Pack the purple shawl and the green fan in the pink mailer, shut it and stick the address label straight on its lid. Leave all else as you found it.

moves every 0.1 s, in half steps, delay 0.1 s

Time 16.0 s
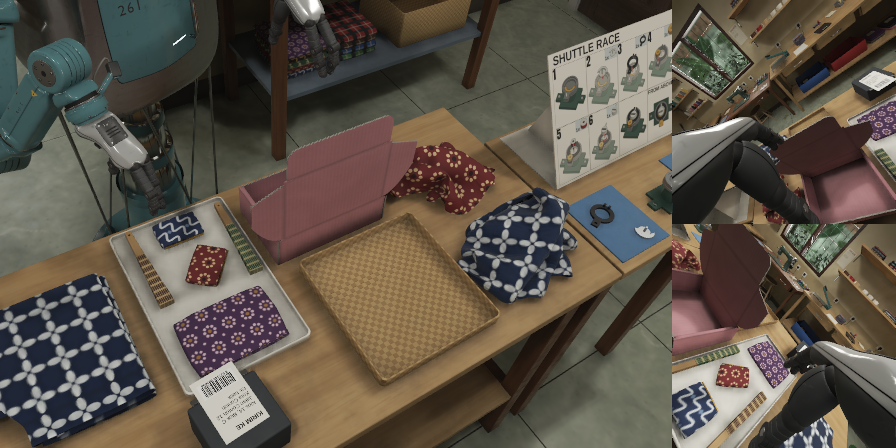C549 R428697437500600500576500435096t515488623i521606624m504606625e361702460 L493656479500600500424500565096t515512623i521394624m504394625e514621556

hold
Rt500499499i500502499
Rt500492497i500509496m500505498
Rt499485492i500517490m500513493
Rt500480487i500523484m500519487
Rt501482486m500518486
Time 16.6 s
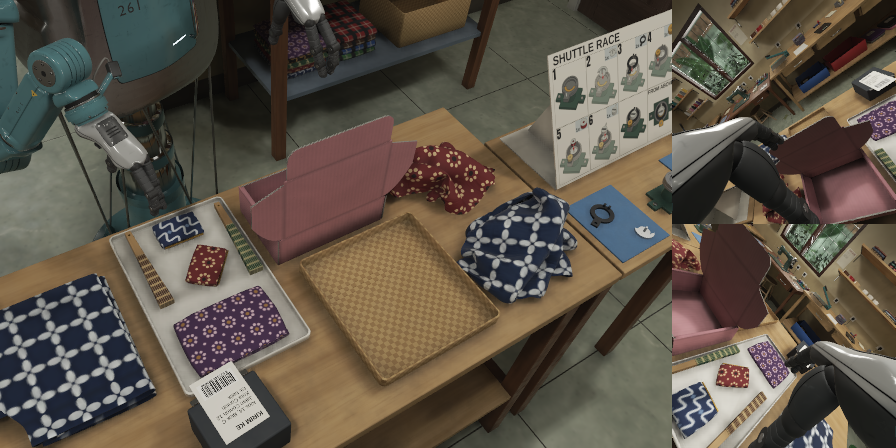C549 R428697437500600500576500435096t515481621i521611622m504611623e361702460 L493656479500600500424500565096t515512623i521394624m504394625e514621556

Rt498489491i500511490
Rt500495494i500505494m500507494
hold
Rt501501500i500498501m500499501 Lm500501500
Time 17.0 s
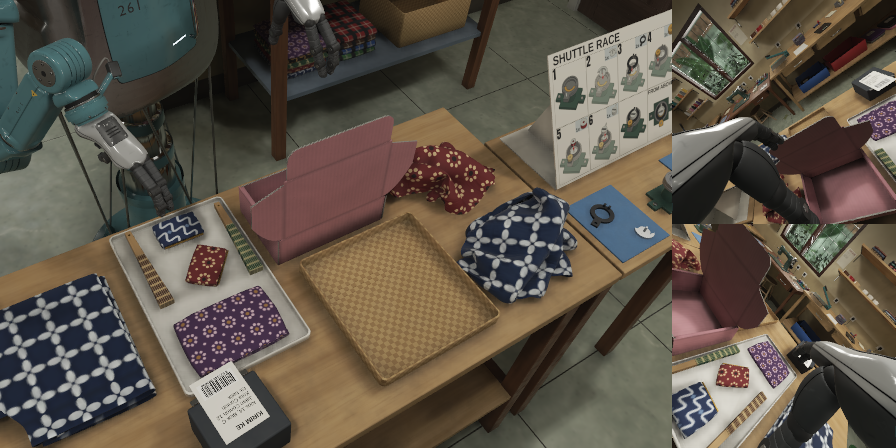C549 R428697437500600500576500435096t514464608i521630608m504629609e361702460 L493656479500600500424500565096t515512623i521394624m504394625e514621556

R505500495t500505505i500494505m500495505 L506502501501492506500t500494501i500506501m500506500
R511502488i500495505 L514504503505482517500t500489501i500511501m500512500
R520504482500500498500t500504504i500495504m500495504 L522506505506472528500t500489501i500512501m500512500
R526506475t500504502i500497502 L525508505507464534500t500487500i500512500m500512500
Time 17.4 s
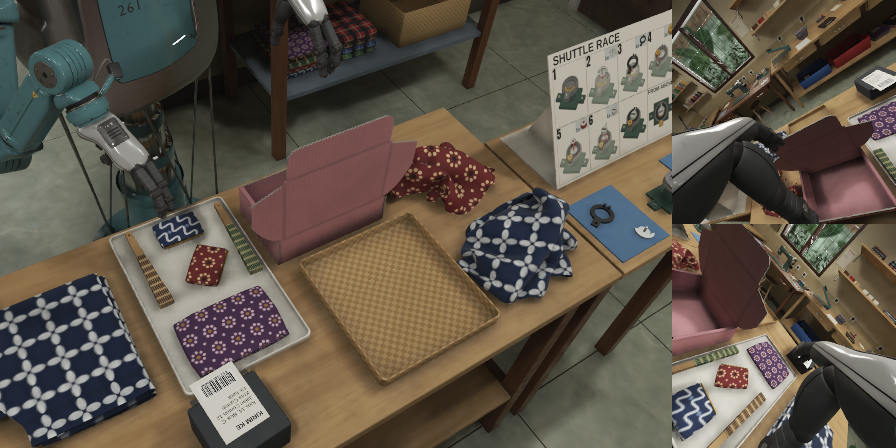C549 R429698436500600500576500435096t515467610i521626611m504626612e362702459 L494656479494600501420495560092t515507624i521401625m504399625e514621556

R531506470500500498500t500502500i500497502m500498501 L529510508509460537500t500488500i500511500m500512500
R534506464500500498500t500508504i500493504m500496502 L529512508510460539500t500488500i500511500m500512500
R537508463501500496500t500501501i501500500m500499500 L529512508510458539500t500487500i500511500m500512500
R536508465501500496500t500504503i500496502m500497501 L529512510511458537500t500488500i500512500m500512500e503500507
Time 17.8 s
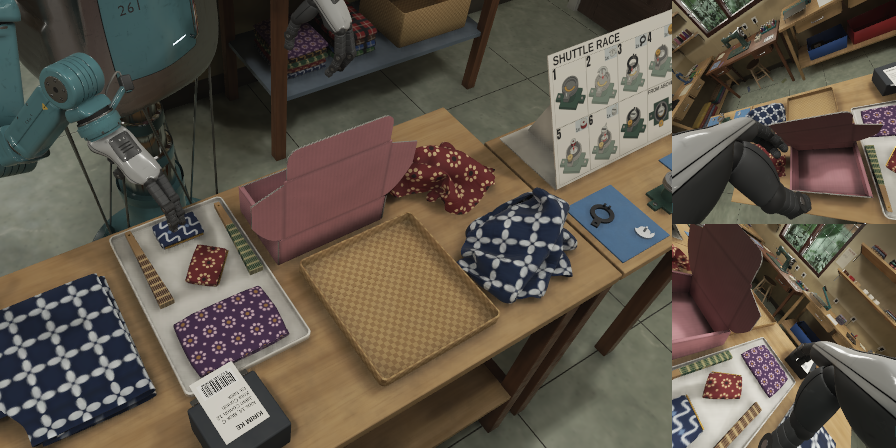C549 R435699429501600501576500435096t515471612i521621614m504623615e366701456 L499658481467594502412469535062t515492624i521415626m504415625e515625556

R536508465501500496500t500496498i500503498m500501499 L529510510509460537500t500490500i500512500m500511500e504494511
R536506465t500499500i500499501m500499501 L529510510509460537500t500492500i500506500m500505500e504502511
R536506465500500498500t500505503i500496502m500498501 L528514512508460539500t500498500i500504500m500504500
R537508463501500496500t501510506i500492504m500495502 L526514512508458539500t500497500
